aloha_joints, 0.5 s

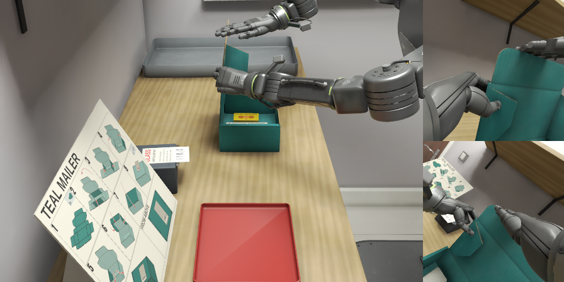R joints 100 29 -97 114 31 -64 84, 560 28 249, 45 17 -88, 82 31 48, 26, tips 47 87 62, 22 123 79, 4 129 85, -15 122 82, -33 104 70. L joints 82 51 -99 102 144 16 -5, 616 83 200, 29 -85 -43, -91 -12 -39, 2, tips 13 -33 103, 20 -48 104, 7 -45 104, -9 -36 47, -19 -35 43. Torso joints 680. Camera 570 1424 719, 5 -88 -46, -100 -5 -3
[1.429, 0.894, -1.732, 1.775, 2.508, 0.278, -0.083, 0.02, 0.013, -0.033, 0.103, 0.020, -0.048, 0.104, 0.007, -0.045, 0.104, -0.009, -0.036, 0.047, -0.019, -0.035, 0.043, 1.741, 0.499, -1.697, 1.995, 0.541, -1.113, 1.474, 0.32, 0.047, 0.087, 0.062, 0.022, 0.123, 0.079, 0.004, 0.129, 0.085, -0.015, 0.122, 0.082, -0.033, 0.104, 0.070, 0.680]

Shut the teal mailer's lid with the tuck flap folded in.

[1.420, 0.887, -1.726, 1.763, 2.501, 0.275, -0.080, 0.00, 0.005, -0.049, 0.095, 0.018, -0.039, 0.101, 0.005, -0.034, 0.098, -0.009, -0.036, 0.047, -0.019, -0.036, 0.043, 1.691, 0.507, -1.713, 2.134, 0.462, -1.227, 1.553, 0.31, 0.047, 0.087, 0.062, 0.023, 0.120, 0.081, 0.004, 0.128, 0.086, -0.015, 0.122, 0.081, -0.033, 0.103, 0.073, 0.679]
